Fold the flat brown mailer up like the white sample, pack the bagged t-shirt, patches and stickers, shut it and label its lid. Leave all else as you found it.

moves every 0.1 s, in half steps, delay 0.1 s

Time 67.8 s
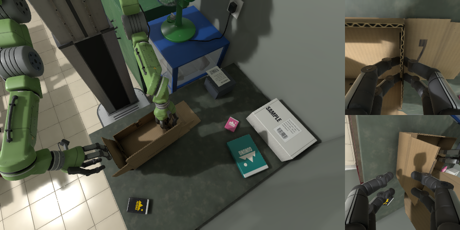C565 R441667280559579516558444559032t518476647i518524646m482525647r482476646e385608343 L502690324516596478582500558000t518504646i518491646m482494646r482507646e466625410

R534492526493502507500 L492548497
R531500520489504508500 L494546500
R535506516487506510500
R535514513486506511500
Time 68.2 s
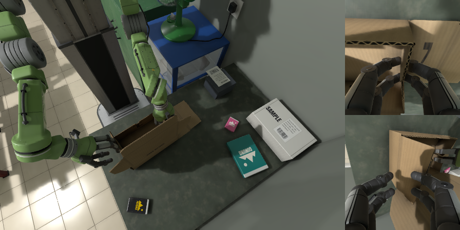C565 R448665286555583508563453562032t518476647i518524646m482525647r482476646e385608350 L501693323517596477581500558000t517505646i518492645m482494645r482507646e466625410

R537520511484506513500i500502501
R535526510484506513500i500503501
R530528507483506511500
R520520503i500504502
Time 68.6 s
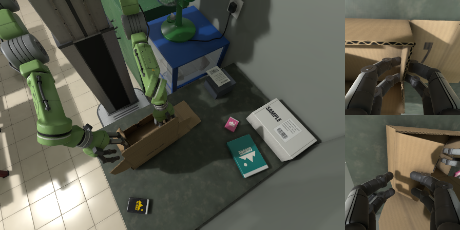C565 R454669289547588496569466563030t518476647i518522646m482525647r482476646e385609355 L501693323517596477582500558000t517505646i518492645m482494645r482507646e466625410

R508510500497502503500i500505502
R504506496i500506502
hold
Ri500506502
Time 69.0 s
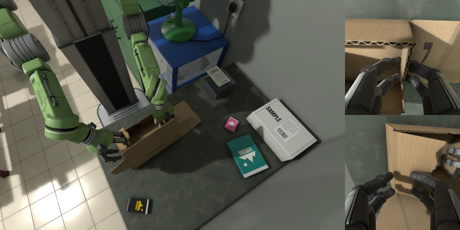C565 R455670289545589493571469564031t518476647i518523646m482525647r482476646e385610357 L501693323517596477582500558000t517505646i518492644m482494645r482507646e466625410

R506506494499500501500i500506502
R506516492490504510500i500507502
R506528489483510517500
R506534489477512520500
